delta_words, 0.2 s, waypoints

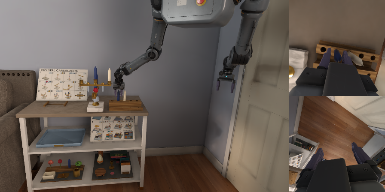R 619 276 1398, 0 100 0, 77 0 -64, 94. L -207 402 1599, -6 94 34, 98 0 18, 38. Base. Camera 1225, 1 24 97, 100 -5 0

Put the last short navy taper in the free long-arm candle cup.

L right 0 close 26 B500500500
